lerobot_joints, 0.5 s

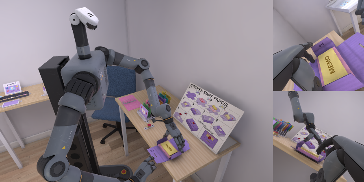R joints -25 49 -36 88 6 48 25, 355 -240 20, 50 58 -65, 56 35 75, 39, tips 17 11 114, 27 88 124, 6 44 75, -13 40 66. L joints 67 27 -110 81 17 -12 71, 510 -97 26, 0 -9 -100, -51 86 -8, 96, tips 16 29 114, 34 -144 95, 6 -99 124, -17 -99 121. Torso joints 766. Base. Camera 299 -827 852, 0 86 -50, 100 -3 -5
{"right_j1.pos": -24.6, "right_j2.pos": 49.2, "right_j3.pos": -35.5, "right_j4.pos": 88.0, "right_j5.pos": 6.3, "right_j6.pos": 48.1, "right_j7.pos": 25.3, "right_grip.pos": 40, "right_thumb_x.pos": 17.2, "right_thumb_y.pos": 10.8, "right_thumb_z.pos": 114.4, "right_index_x.pos": 27.4, "right_index_y.pos": 88.3, "right_index_z.pos": 123.9, "right_middle_x.pos": 5.6, "right_middle_y.pos": 43.9, "right_middle_z.pos": 74.9, "right_ring_x.pos": -13.1, "right_ring_y.pos": 40.0, "right_ring_z.pos": 66.3, "left_j1.pos": 66.8, "left_j2.pos": 27.4, "left_j3.pos": -110.0, "left_j4.pos": 81.2, "left_j5.pos": 16.6, "left_j6.pos": -11.9, "left_j7.pos": 71.3, "left_grip.pos": 100, "left_thumb_x.pos": 16.5, "left_thumb_y.pos": 28.9, "left_thumb_z.pos": 114.3, "left_index_x.pos": 33.5, "left_index_y.pos": -144.2, "left_index_z.pos": 95.1, "left_middle_x.pos": 5.6, "left_middle_y.pos": -99.4, "left_middle_z.pos": 124.4, "left_ring_x.pos": -17.3, "left_ring_y.pos": -99.0, "left_ring_z.pos": 121.2, "t1.pos": 765.9, "forward.pos": 0.0, "left.pos": 0.0, "turn_left.pos": 0.0}

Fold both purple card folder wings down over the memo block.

{"right_j1.pos": -21.6, "right_j2.pos": 46.4, "right_j3.pos": -37.4, "right_j4.pos": 82.0, "right_j5.pos": 6.5, "right_j6.pos": 52.3, "right_j7.pos": 24.1, "right_grip.pos": 21, "right_thumb_x.pos": 17.2, "right_thumb_y.pos": 21.9, "right_thumb_z.pos": 106.6, "right_index_x.pos": 26.7, "right_index_y.pos": 75.7, "right_index_z.pos": 109.9, "right_middle_x.pos": 5.6, "right_middle_y.pos": 43.8, "right_middle_z.pos": 75.5, "right_ring_x.pos": -13.2, "right_ring_y.pos": 40.0, "right_ring_z.pos": 66.3, "left_j1.pos": 75.0, "left_j2.pos": 20.6, "left_j3.pos": -119.2, "left_j4.pos": 77.0, "left_j5.pos": 28.6, "left_j6.pos": -10.6, "left_j7.pos": 72.4, "left_grip.pos": 100, "left_thumb_x.pos": 16.3, "left_thumb_y.pos": 31.4, "left_thumb_z.pos": 112.5, "left_index_x.pos": 34.6, "left_index_y.pos": -148.6, "left_index_z.pos": 88.5, "left_middle_x.pos": 5.6, "left_middle_y.pos": -99.0, "left_middle_z.pos": 123.8, "left_ring_x.pos": -16.9, "left_ring_y.pos": -98.7, "left_ring_z.pos": 121.2, "t1.pos": 765.8, "forward.pos": 0.0, "left.pos": 0.0, "turn_left.pos": 0.0}
